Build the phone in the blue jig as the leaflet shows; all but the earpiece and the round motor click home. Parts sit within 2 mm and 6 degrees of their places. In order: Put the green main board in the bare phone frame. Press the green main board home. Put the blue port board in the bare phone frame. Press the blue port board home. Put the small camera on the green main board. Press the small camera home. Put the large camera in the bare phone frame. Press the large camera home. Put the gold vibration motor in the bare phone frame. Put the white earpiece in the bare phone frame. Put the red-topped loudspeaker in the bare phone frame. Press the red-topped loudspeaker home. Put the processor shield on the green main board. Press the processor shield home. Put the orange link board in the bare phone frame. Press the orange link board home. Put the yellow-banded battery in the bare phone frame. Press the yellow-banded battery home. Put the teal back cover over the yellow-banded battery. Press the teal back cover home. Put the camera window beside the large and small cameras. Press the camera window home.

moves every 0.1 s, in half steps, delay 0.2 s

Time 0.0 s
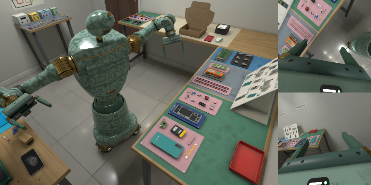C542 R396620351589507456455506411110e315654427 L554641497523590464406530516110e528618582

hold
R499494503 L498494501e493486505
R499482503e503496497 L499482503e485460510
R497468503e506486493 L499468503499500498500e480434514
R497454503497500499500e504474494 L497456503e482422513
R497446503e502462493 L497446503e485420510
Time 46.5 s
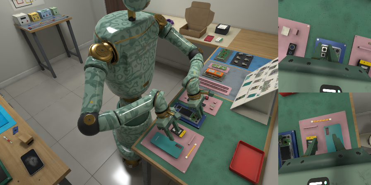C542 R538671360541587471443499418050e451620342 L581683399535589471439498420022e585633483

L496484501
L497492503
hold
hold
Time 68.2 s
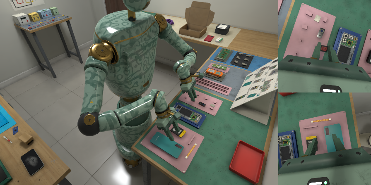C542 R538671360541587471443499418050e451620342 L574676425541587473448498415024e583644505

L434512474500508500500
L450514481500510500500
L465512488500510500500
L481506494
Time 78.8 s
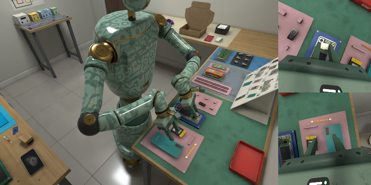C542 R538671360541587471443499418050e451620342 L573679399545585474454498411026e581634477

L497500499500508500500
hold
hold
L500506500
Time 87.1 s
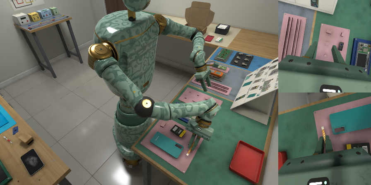C542 R556682349470584455418501557007e502624365 L600670443538586466436498423050e595620532

R501484549500462500500
R501488553500462500500
R502492557500462500500
R502494557500462500500
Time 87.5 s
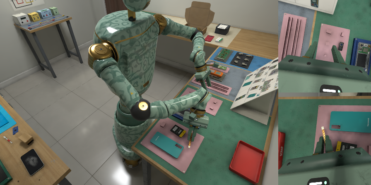C542 R557677359484584448405500530007e498625361 L600670443538586466436498423050e595620532

R502496557500462500500
R502498557500462500500
R501500558500462500500
R501500559501462502500
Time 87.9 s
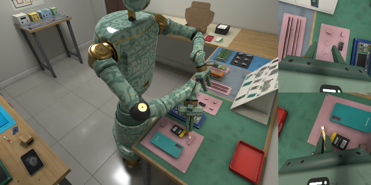C542 R557676371499584446400501502007e497626361 L600670443538586466436498423050e595620532

R503502559501462502500
R502504557500462500500e494524513
R502506555500460500500
R502506551500462500500
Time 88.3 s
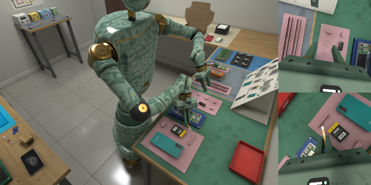C542 R558677384514584448404500473007e497629363 L600670443538586466436498423050e595620532

R501508547500462500500
R500506540500462500500
R500506534502462499500
R501508530502462499500
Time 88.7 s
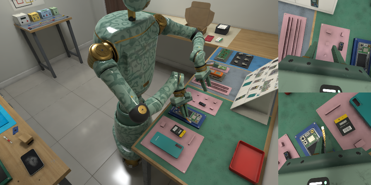C542 R558678395528584454416499446007e495634365 L600670443538586466436498423050e595620532

R501508525500460500500
R503504518499464498500
R501502508499478498500
R499500503
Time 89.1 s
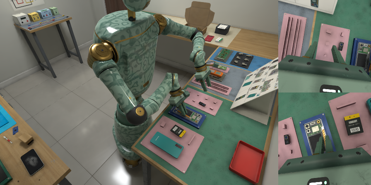C542 R559680401540584464434499424007e492634363 L600670443538586466436498423050e595620532

hold
hold
R500506500
R500514500
R498514501
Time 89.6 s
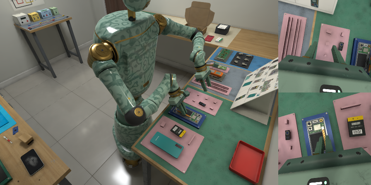C542 R559680401543584467440499420007e491634362 L600670443538586466436498423050e595620532

R498510501
R498506501
R500504500502500499506
R500502500
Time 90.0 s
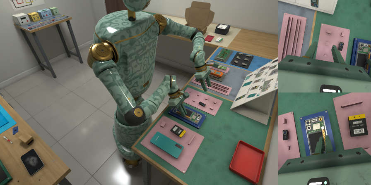C542 R559683401543584467439499421007e490635363 L600670443538586466436498423050e595620532

hold
R498494501
R500488500
hold
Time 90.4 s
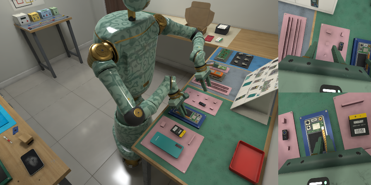C542 R559683401543584467439500421013e490635362 L600670443538586466436498423050e595620532

R501494502
hold
R500498500500500500487
hold
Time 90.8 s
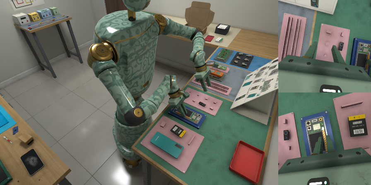C542 R559682401543584467439500420013e490635362 L600670443538586466436498423050e595620532

hold
hold
R498502501
R498506501
R500512500
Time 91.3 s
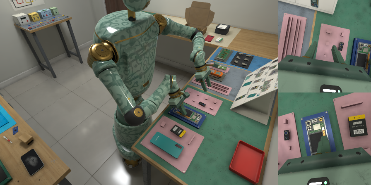C542 R559682401543584467439500420000e491635362 L600670443538586466436498423050e595620532

R500518500
R498522501
R498526501
R498528501
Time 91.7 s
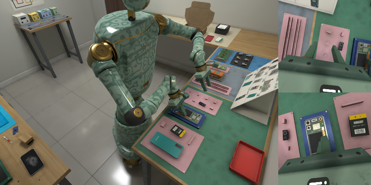C542 R559683401544584467439500421000e490635362 L600670443538586466436498423050e595620532

hold
hold
R498510501
R497492497502500506540
R490470480502500506540
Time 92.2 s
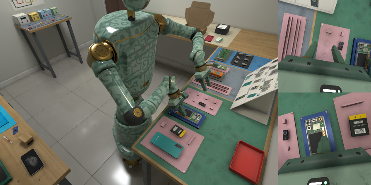C542 R559683401545583466439500421000e490636363 L600670443538586466436498423050e594620532

R482452458503502503540
R468464433503506501520
R462488416501506504500
R464506415501506504500
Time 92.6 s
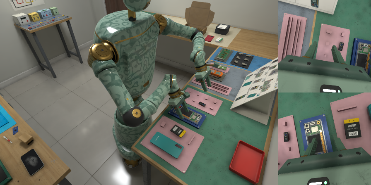C542 R557678397542585467439500421052e488632358 L600670443538586466436498423050e595620532

R468514427503506503500
R473518446503508503500
R482518464
R490512480501504502500
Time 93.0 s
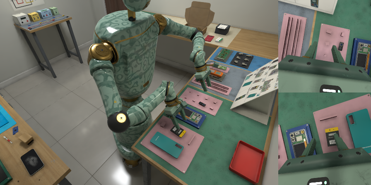C542 R549678380538586467435500424060e474628349 L600670443538586466436498423050e595620532

hold
hold
hold
hold
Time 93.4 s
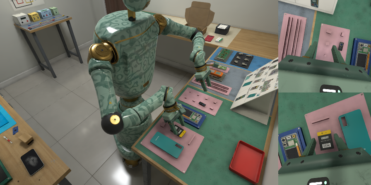C542 R547681374536587467433500426060e470627348 L600670443538586466436498423050e595620532

R500508500
R500514500
R499516503
R501512502
R500508500
